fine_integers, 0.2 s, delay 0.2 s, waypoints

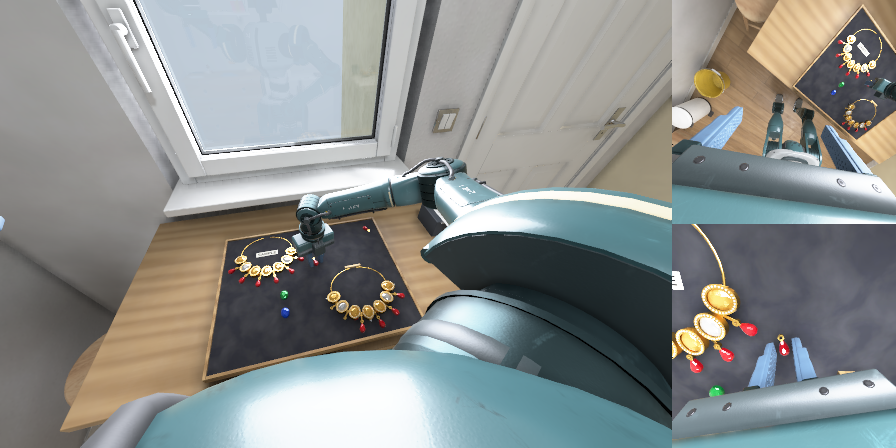R 464 -274 832, 1 0 -100, -17 -98 0, 23. L 389 150 1276, 0 0 -100, 0 -100 0, 110. Base. Head -39 44. Camera 93 -52 1403, 56 -46 -69, -63 -77 0
46419,-27432,83213,31251,-2743,98,2300,38867,15029,127630,31414,20,21,11000,0,0,0,-6875,7670

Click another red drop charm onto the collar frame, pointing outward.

46391,-27405,83297,31244,-2884,99,0,38868,15030,127626,31416,21,20,11000,28,-14,6,-6851,7663
